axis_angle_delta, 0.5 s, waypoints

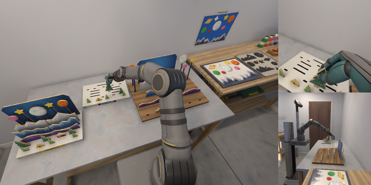R 633 147 171, 2 50 -86, 100 -5 0, 2, tips 12 32 105, 19 46 106, 3 47 105. Base. Head -18 49. Camera 14 135 760, 62 -20 -75, -31 -95 0

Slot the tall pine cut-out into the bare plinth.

position: 3.3 13.1 -2.7; rotation: -0.28 -0.90 -0.32 0.3; gripper: 0.0; thumb: 0.1 0.8 -0.3; index: -0.1 -0.5 -0.2; middle: 0.0 -0.3 -0.2
base: 0.0 0.0 0.0
